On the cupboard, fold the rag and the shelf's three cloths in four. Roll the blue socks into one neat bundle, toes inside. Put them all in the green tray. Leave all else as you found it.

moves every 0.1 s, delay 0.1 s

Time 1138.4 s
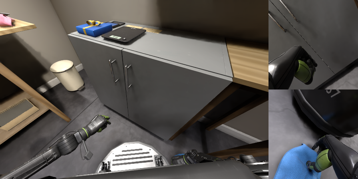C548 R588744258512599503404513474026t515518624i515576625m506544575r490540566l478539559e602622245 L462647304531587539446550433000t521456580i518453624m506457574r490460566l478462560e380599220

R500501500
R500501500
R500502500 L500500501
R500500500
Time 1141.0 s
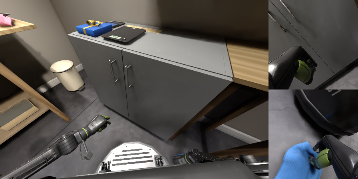C548 R591744259512599503404513474001t516535622i516558623m506544564r490541557l479541552e601623246 L462647304531587539446550433000t521456580i518453624m506457574r490460566l478462560e380599220

Rm500501499
R500500500t500505498i501495499r500501499
R501500500t500505499r500502499
R503499501
R504499501t500505499
R503500501t500505499i500494499
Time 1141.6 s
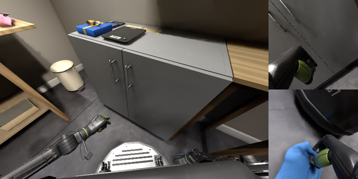C548 R592744259512599503404513474000t516537622i517558623m507545563r490543556l478542551e601623246 L462647304531587539446550433000t521456580i518453624m506457574r490460566l478462560e380599220

hold
Rt501505499
Rt500507498i501493498
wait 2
R500499500
R500497500
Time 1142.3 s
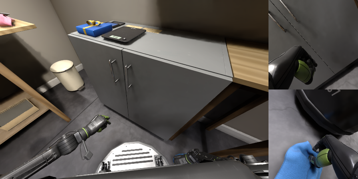C548 R592744259512599503404512474000t515537623i516557624m507545562r490543556l478542551e601623246 L462647304531587539446550433000t521456580i518453624m506457574r490460566l478462560e380599220

R501495500i501493498
R502494500
R502492500i501493498
R501491500
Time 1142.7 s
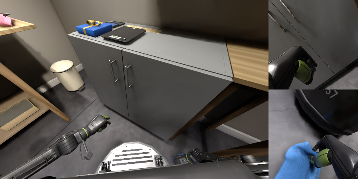C548 R593742259512599503404513474000t515537623i516557624m507545562r490543556l478542551e604621246 L462647304531587539446550433000t521456580i518453624m506457574r490460566l478462560e380599220

R501490500t501508498i501493498
R501490500
R502489500
R502487500i502492497
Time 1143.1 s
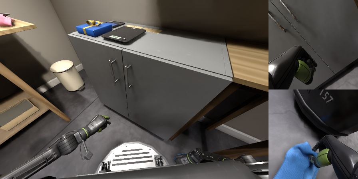C548 R593738259512599503404513474000t515537623i516557624m507545562r490543556l478542551e609617245 L462647304531587539446550433000t521456580i518453624m506457574r490460566l478462560e380599220

R503485499t501508497
R503483499i501492497
R503482500
R504480500
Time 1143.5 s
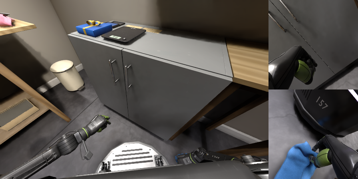C548 R594732259512599503404513474000t516537623i517556624m507545563r490543556l478542551e615611244 L462647304531587539446550433000t521456580i518453624m506457574r490460566l478462560e380599220

R504479500
R504479500
R505479501
R505478500
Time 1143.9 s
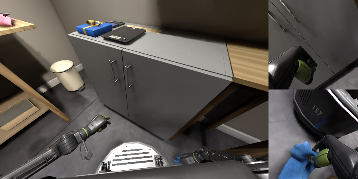C548 R596722259512599504404513474000t515537623i516556624m507545563r490543556l478542551e622602244 L462647304531587539446550433000t521456580i518453624m506457574r490460566l478462560e380599220

R504479500
R504480500
R504482500
R504484500
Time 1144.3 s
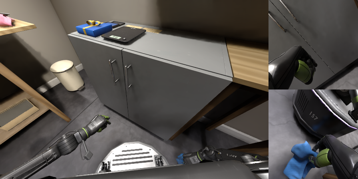C548 R598713259512599504404513474000t515537623i516556624m507545563r490543556l478542551e627594244 L462647304531587539446550433000t521456580i518453624m506457574r490460566l478462560e380599220

R503486500
R502488501
R501492501
R501495500
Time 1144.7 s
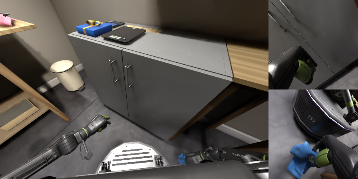C548 R599707259512599504404513474000t515537623i516556624m507545562r490543556l478542551e630588245 L462647304531587539446550433000t521456580i518453624m506457574r490460566l478462560e380599220

R501497500
hold
hold
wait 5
R499499500499501500500
